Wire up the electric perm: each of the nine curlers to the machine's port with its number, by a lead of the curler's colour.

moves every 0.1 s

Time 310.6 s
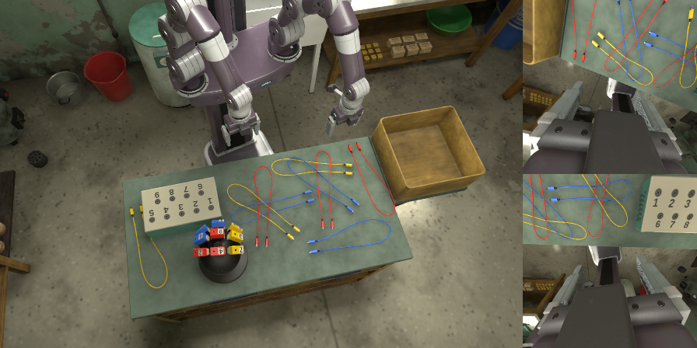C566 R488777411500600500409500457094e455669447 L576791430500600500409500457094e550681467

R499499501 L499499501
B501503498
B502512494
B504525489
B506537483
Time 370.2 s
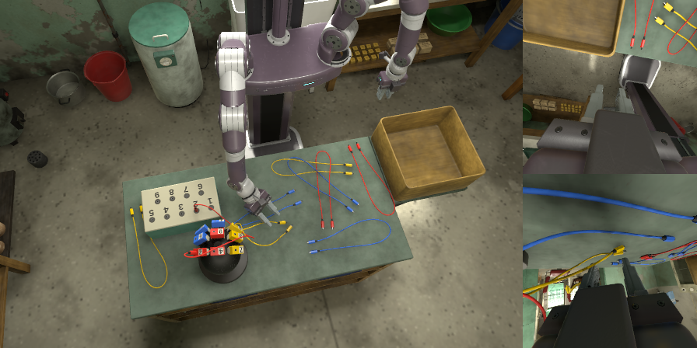C566 R517850361558569457559500581044e481745411 L624802474500600500402500479026e604678484

R496509504501499502500
R500514500
R501510499
hold
R500499501
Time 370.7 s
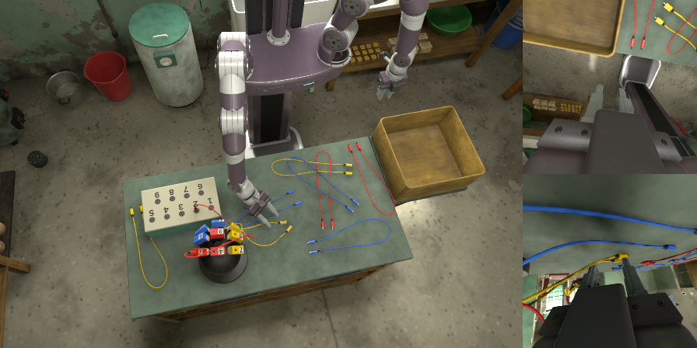C566 R516854361557571458558500581044e481748411 L624802473500600500402500479026e604678484

hold
hold
hold
R498489502500499500500
R498478503500497501500
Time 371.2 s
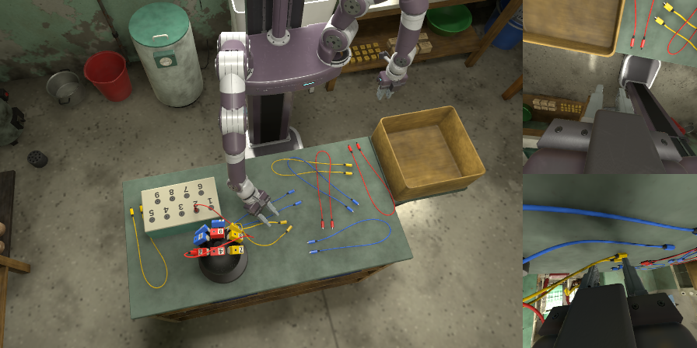C566 R516853361557571459558500581044e481747411 L624802473500600500402500479026e604678484

R500474502501491504500
R502477502502485506500
R505482501503480507500
R507489500503477508500
R508497500503475509500
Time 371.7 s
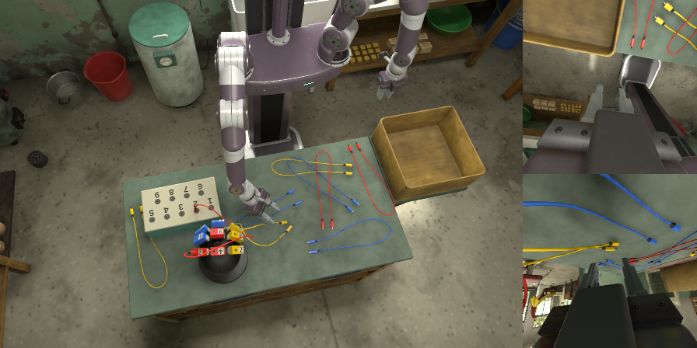C566 R518843362559578478532503595044e482736408 L624802474500600500402500479026e604678484

R509504500503475509500
R511513500503477509500
R511522500503480508500
R509525500501488505500
R507524501500495502500
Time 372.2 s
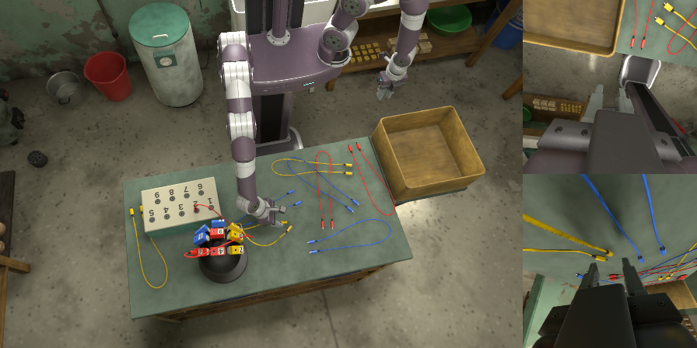C566 R523850361551586502496500600044e488747403 L624802474500600500402500479026e604678484

R504514502
hold
hold
R499499501500500500485
R501501500500499500500
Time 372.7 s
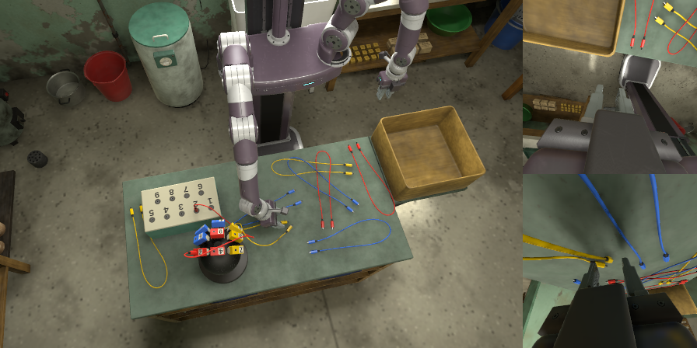C566 R525855361550587503494500600039e489751404 L624802474500600500402500479026e604678484

R503503500
R504503501
R504502500500499500500
R503502500
R503503501499499500500
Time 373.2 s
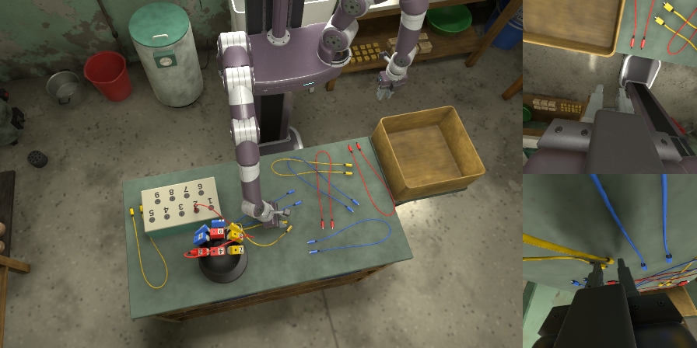C566 R527857361550587505492499600029e490754404 L624802474500600500402500479026e604678484

R504503501
R502503501
R500503501
R499504501
R500504501
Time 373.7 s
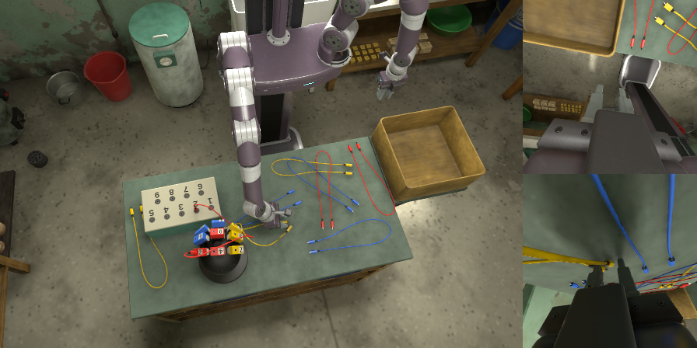C566 R528859361550587504491500600029e491756404 L624802474500600500402500479026e604678484

R500504500
R500503500
R499504501
R499504501
R499503501
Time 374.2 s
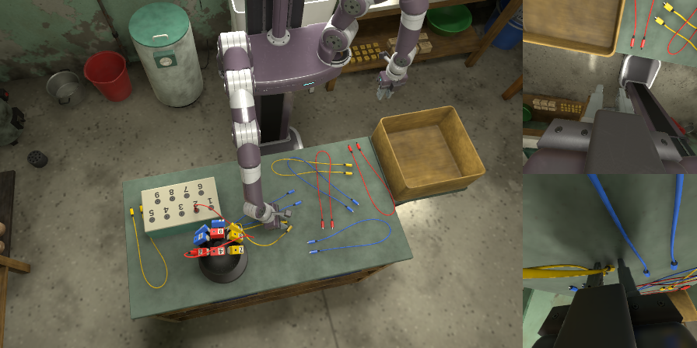C566 R528861361550587504491500600029e491759405 L624802474500600500402500479026e604678484

R499499501
hold
hold
hold
hold
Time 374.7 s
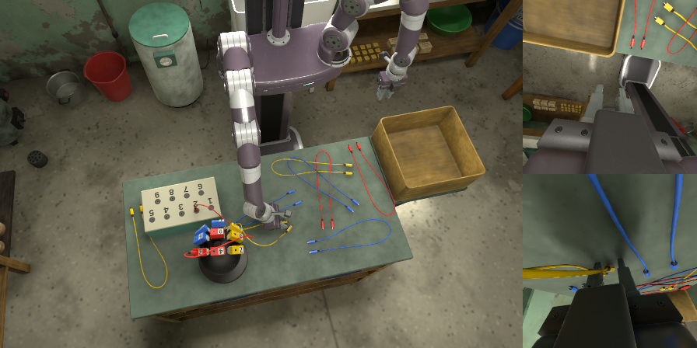C566 R528861361550587504491500600029e491759405 L624802473500600500402500479026e604678484

hold
R500499500500500500471
hold
R499499501
hold
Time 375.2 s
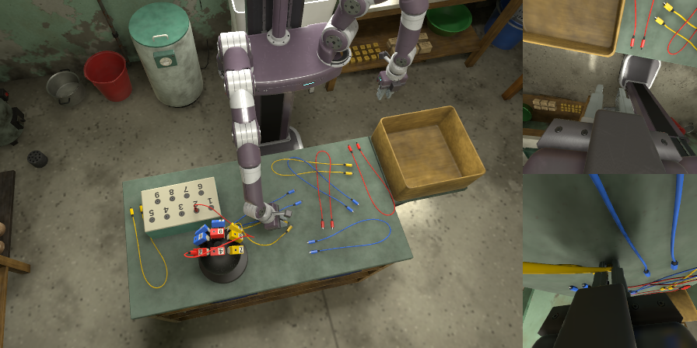C566 R528861361550587504491500600011e491759404 L624802474500600500402500479026e604678484

hold
hold
R498487500
R496474499500499500500
R493464496497493504500
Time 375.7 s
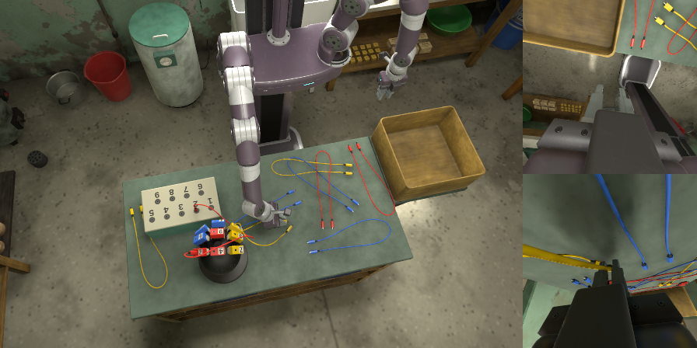C566 R527854360549587504490501599011e491753404 L624802473500600500402500479026e604678484

R491458494494487509500
R490454490492481514500
R489454487490477517500
R488456484489476518500
R488457482488475518500
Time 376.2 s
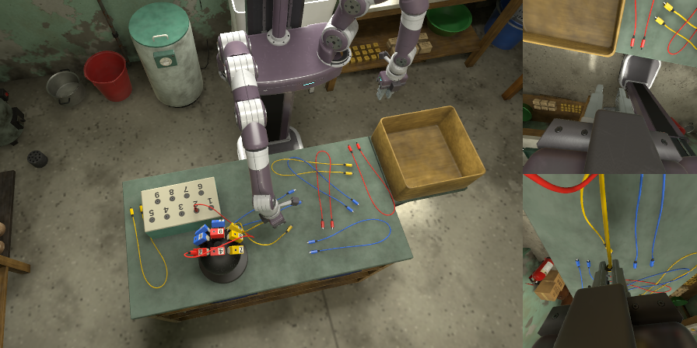C566 R521831353523597501452511587011e495732405 L624802474500600500402500479026e604678484

R487461482487475518500
R487462481487476519500
R487464481488476519500
R488465481488476519500
R488467481487476519500
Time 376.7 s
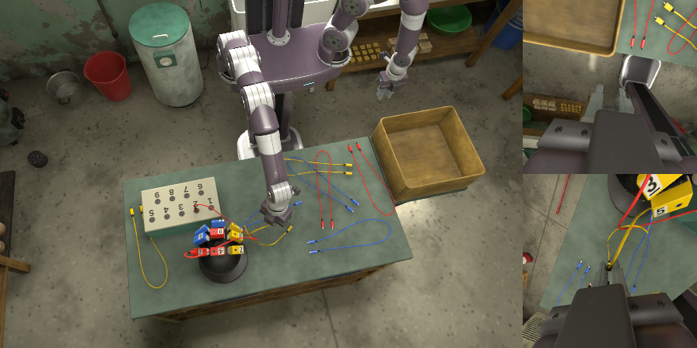C566 R515812343494598481416505554011e500719409 L624802474500600500402500479026e604678484

R487468480487476519500
R486470480487476519500
R486471480487476520500
R486473480488476520500
R485475480488477520500
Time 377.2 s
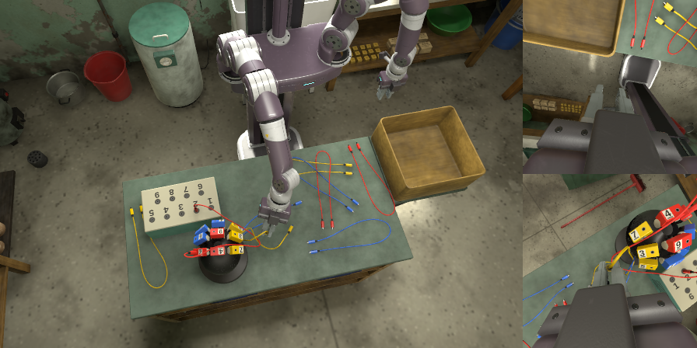C566 R508798332476585453403481514011e502711414 L624802474500600500402500479026e604678484

R484478481488478520500
R483481482488478520500
R483486484489479519500
R483491486490481517500
R483496488492484515500
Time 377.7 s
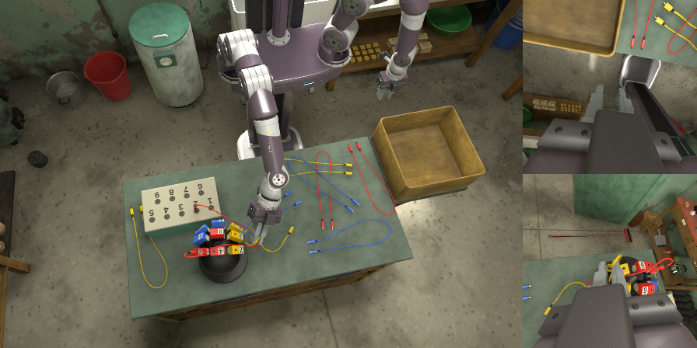C566 R500791322474564428415449486011e499709417 L624802474500600500402500479026e604678484

R484501491494488512500
R484508494496493507500
R485512496
R489508498
hold
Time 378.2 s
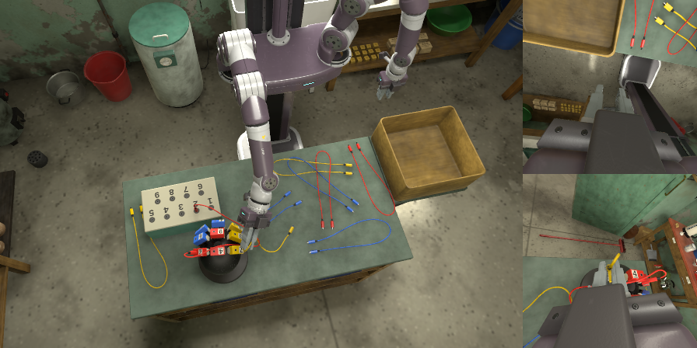C566 R493795319475559423421441481011e495715416 L624802473500600500402500479026e604678484

hold
R500499502
hold
hold
R498501501
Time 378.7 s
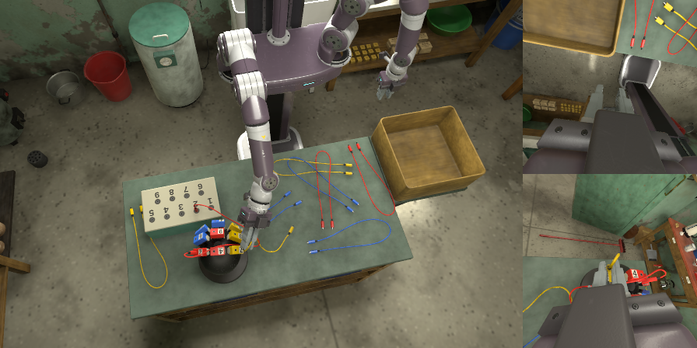C566 R493795320475559423421441481011e495715416 L624802474500600500402500479026e604678484

R496503501
R495503501
R495504501
R495504502
R496504502
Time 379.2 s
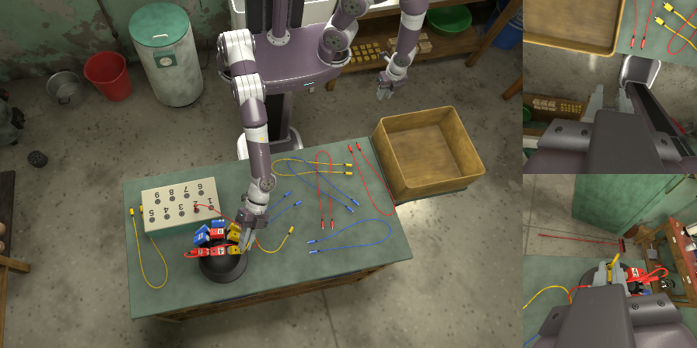C566 R491797320475559423421441481011e494716415 L624802474500600500402500479026e604678484

R496503501
R496503501
R496504502
R496504502
R496503502
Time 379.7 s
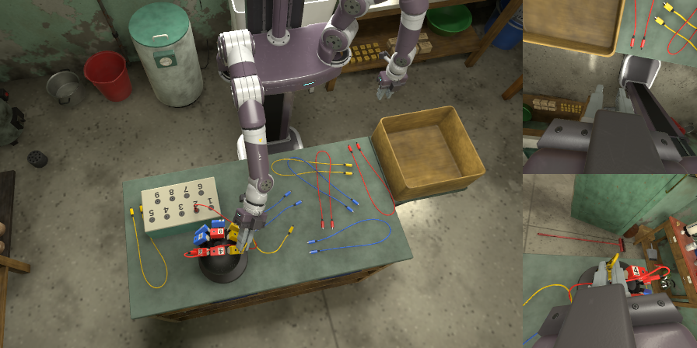C566 R489800320475559423421441481011e493718415 L624802474500600500402500479026e604678484

R496503502
R496503502
R496503501
R497502501
R497501501
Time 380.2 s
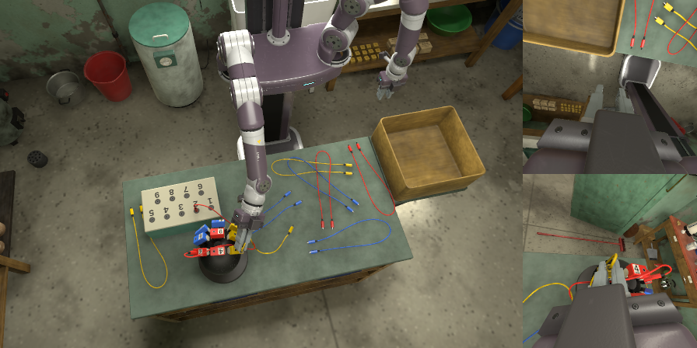C566 R488802320475559423421441481011e492720415 L624802474500600500402500479026e604678484

R497501502
R497502502
R497502502
R497502502
R497503501
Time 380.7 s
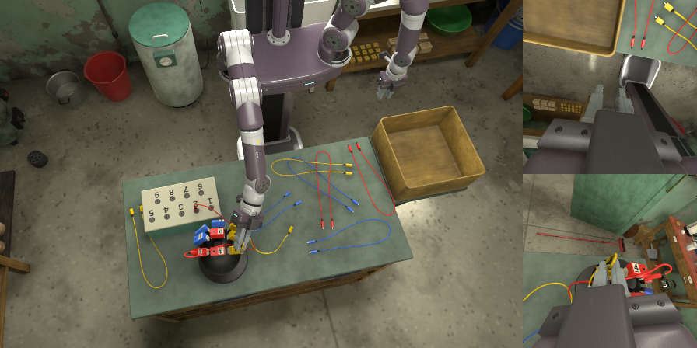C566 R487802320475558422421441481011e492720415 L624802474500600500402500479026e604678484

R496504501
R495505501
R495506501
R494507502
R493508502
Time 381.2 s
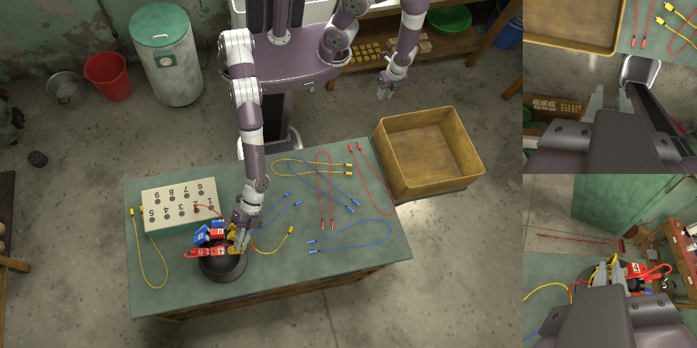C566 R487802321475557422421441482011e491721415 L624802474500600500402500479026e604678484

R492509502502501500500
R493510501
R492511501
R491512501
R491513501
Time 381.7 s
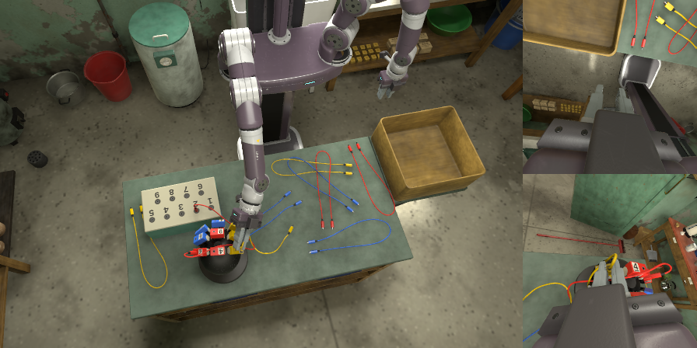C566 R486802321476557421421441481011e491722415 L625802474500600500402500479026e604678484

R498502499501500500500
R498502499502501500500
hold
hold
hold
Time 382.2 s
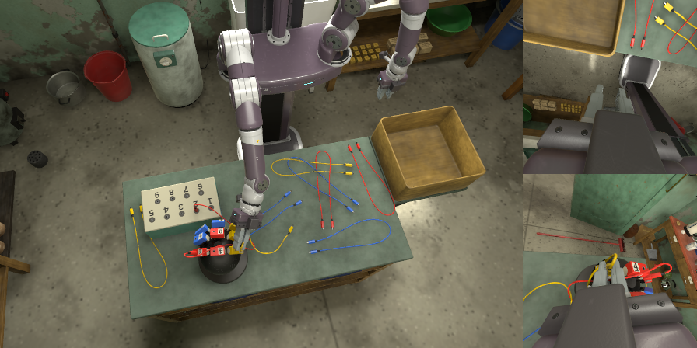C566 R486802321475558422421441481011e491721415 L624802474500600500402500479026e604678484

hold
R497503500
R496505499501501500500
R495508498502501500500
R494509498
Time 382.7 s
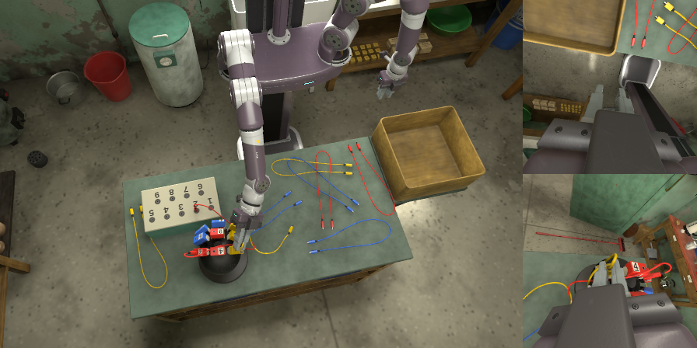C566 R486802321475558423421441481011e491721415 L624802474500600500402500479026e604678484

R493510498
R493511498
hold
R493511499
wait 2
R492512499
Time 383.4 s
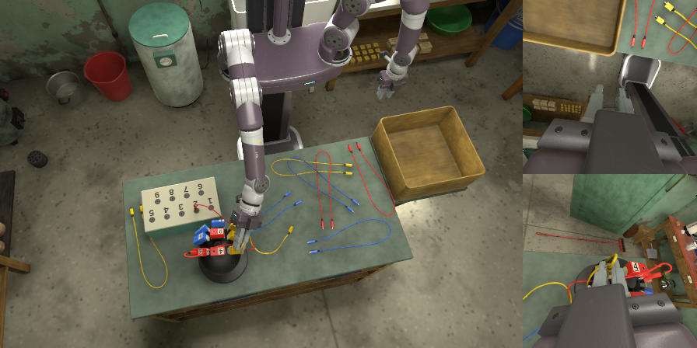C566 R486803321475558422421441481011e491721415 L624802474500600500402500479026e604678484

hold
hold
R493511499
hold
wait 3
R492512498502501501500
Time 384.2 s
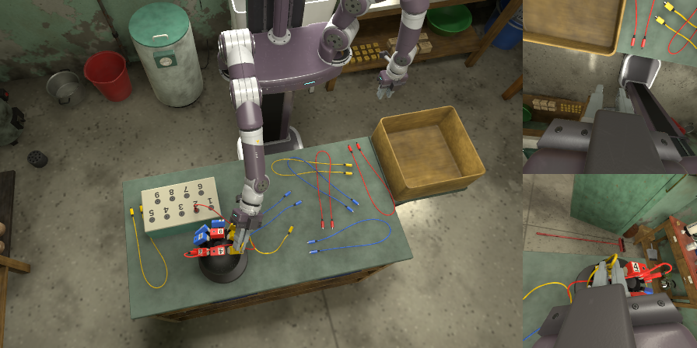C566 R486803321475558422421441481011e491721415 L624802474500600500402500479026e604678484

R492512498503501502500
R492512497503502501500
R492512496502502498500
hold
hold
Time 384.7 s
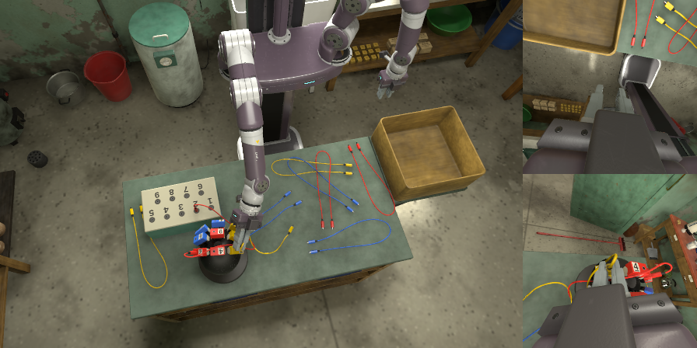C566 R486803321475559423421442481011e491721414 L624802475500600499402500479026e604678484

R492512498502502497500
R491512499502502495500
R491511501
R492511503
R492510505502501500500
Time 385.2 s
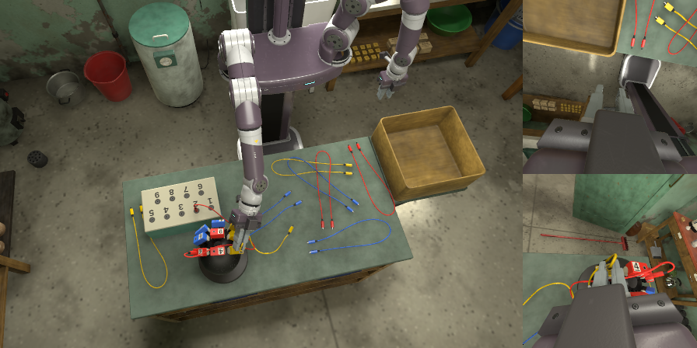C566 R486803320477560423419445482011e490720415 L624802474500600500402500479026e604678484

R492510506502501502500
R492510507502501503500
R492510508502501503500
R492509508
R492509508503502501500
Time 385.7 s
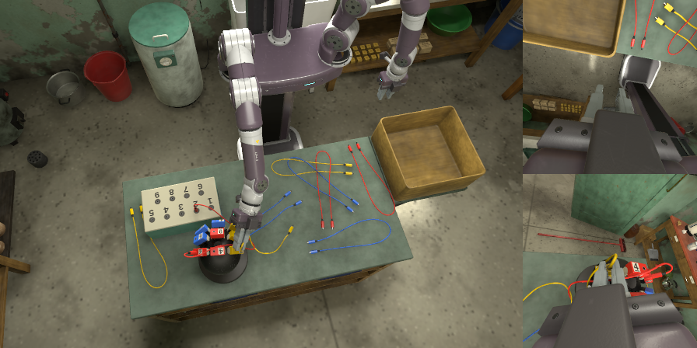C566 R486803321476558422421442481011e490721416 L624802473500600500402500479026e604678484

R492510507503501503500
R492511505503501506500
R492511504
R492511502
R491512502502502498500
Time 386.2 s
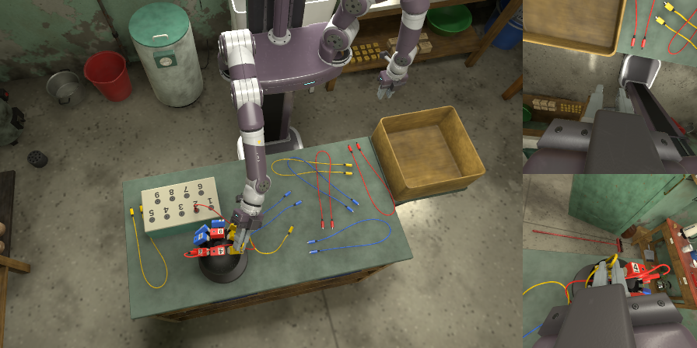C566 R486803321474557422424439480011e491722415 L625802474500600500402500479026e604678484

R491511502502503496500
R491511502503503497500
hold
hold
hold
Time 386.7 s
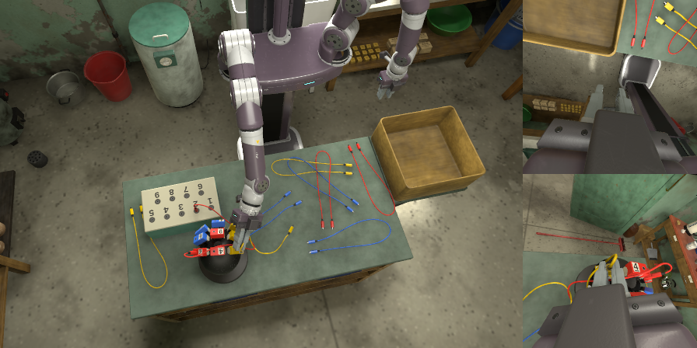C566 R486803321475558423421441481011e491721415 L624802474500600500402500479026e604678484

R491512503504502500500
R491512503506504501500
R491512504507505501500
R490513504508506501500
R490513504508505501500
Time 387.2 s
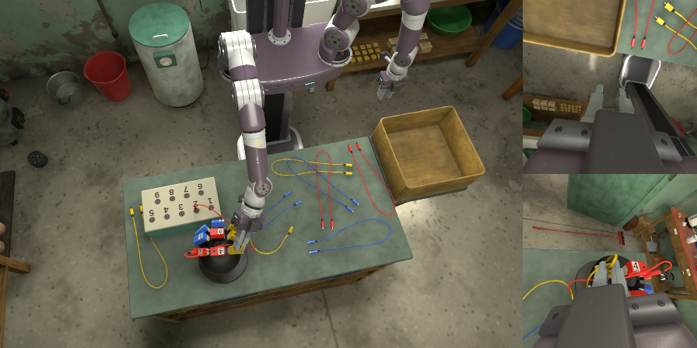C566 R486803320470563429421442481011e492720413 L625802474500600500402500479026e604678484

R490514504507505502500
R489514504506504501500
R489514504506504501500
hold
hold
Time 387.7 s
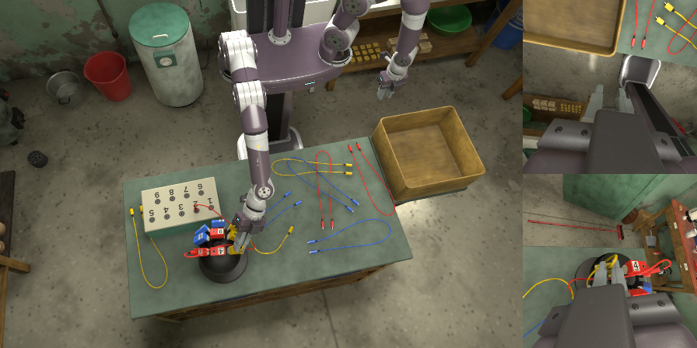C566 R486803320467566433421442481011e493719411 L625802474500600500402500479026e604678484

hold
hold
hold
R490513504502501500500
hold
hold
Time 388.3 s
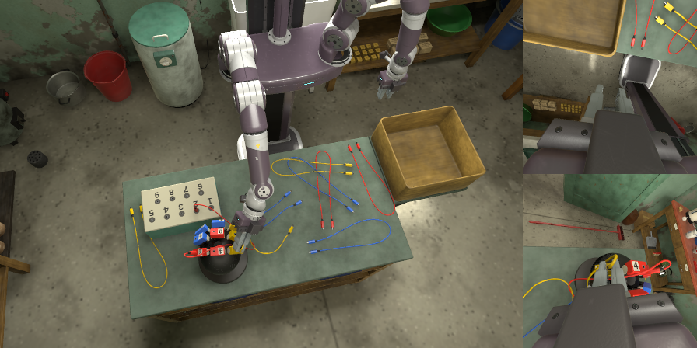C566 R486803320468566432421442481011e493719411 L624802474500600500402500479026e604678484

hold
R490513504504502501500
R490513504506504501500
R490513503507506501500
R490513503508506502500
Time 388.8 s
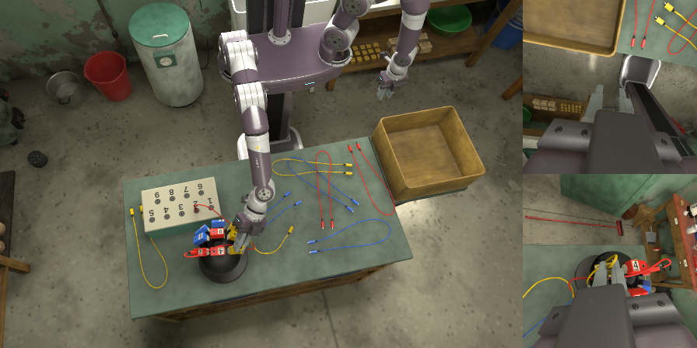C566 R486803320464569437421442482010e494719410 L624802474500600500402500479026e604678484

R489514503508505502500
R489514504507504501500
R490513504505504501500
R490512504505504501500
R490512504
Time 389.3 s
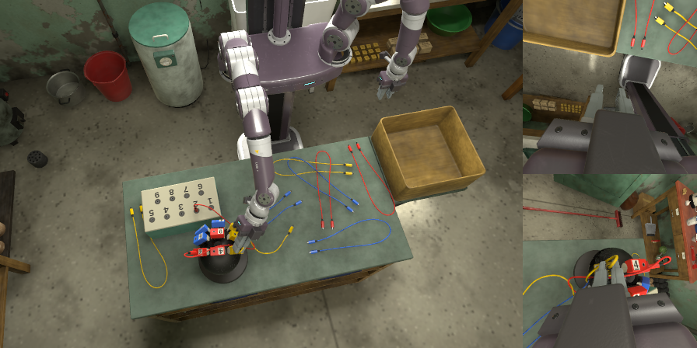C566 R486804320460573444421442481010e495722408 L624802474500600500402500479026e604678484

R490513505
hold
hold
hold
hold
R494507503503501500516
